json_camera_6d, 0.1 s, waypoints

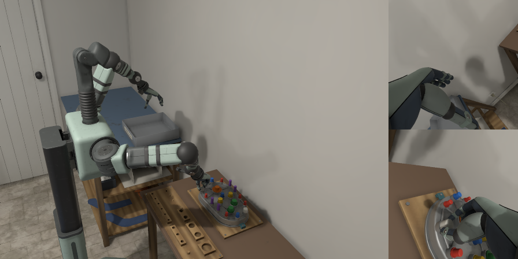R 38 293 1641, -3 88 47, 68 -33 66, 9, tips 13 26 105, 13 56 106, 6 38 53, -9 36 47. L -232 -136 1860, -3 88 47, -89 19 -42, 81, tips 13 10 103, 18 -89 104, 3 -89 105, -11 -90 102. Base. Camera 1108, 3 -88 -47
{"right": {"position": [0.038, 0.293, 1.641], "rotation": [-0.737, -0.336, 0.587, 0.676, -0.330, 0.659], "gripper": 0.009, "thumb": [0.013, 0.026, 0.105], "index": [0.013, 0.056, 0.106], "middle": [0.006, 0.038, 0.053], "ring": [-0.009, 0.036, 0.047]}, "left": {"position": [-0.232, -0.136, 1.860], "rotation": [0.462, 0.429, -0.776, -0.886, 0.194, -0.421], "gripper": 0.081, "thumb": [0.013, 0.010, 0.103], "index": [0.018, -0.089, 0.104], "middle": [0.003, -0.089, 0.105], "ring": [-0.011, -0.090, 0.102]}, "base": [0.000, 0.000, 0.000]}

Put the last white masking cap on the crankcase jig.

{"right": {"position": [0.039, 0.280, 1.634], "rotation": [-0.740, -0.338, 0.581, 0.672, -0.328, 0.664], "gripper": 0.014, "thumb": [0.013, 0.020, 0.105], "index": [0.013, 0.061, 0.106], "middle": [0.006, 0.038, 0.053], "ring": [-0.009, 0.036, 0.047]}, "left": {"position": [-0.232, -0.137, 1.859], "rotation": [0.462, 0.429, -0.776, -0.886, 0.195, -0.420], "gripper": 0.081, "thumb": [0.013, 0.010, 0.103], "index": [0.018, -0.089, 0.104], "middle": [0.003, -0.089, 0.105], "ring": [-0.011, -0.090, 0.102]}, "base": [0.000, 0.000, 0.000]}
